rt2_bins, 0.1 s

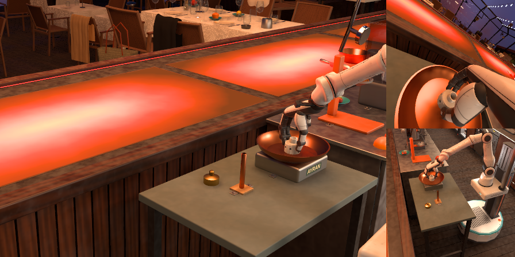R 625 -202 923, 1 0 -100, 91 -42 1, 50, tips 22 30 176, 34 101 178, 9 101 178, -15 61 80, -31 59 72. Base. Camera -265 1470 1673, 59 -72 -36, -76 -65 3

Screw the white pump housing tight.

0 128 128 128 128 128 116 190 128 128 128 128 128 128 128 128 128 128 128 128 128 128 128 128 128 128
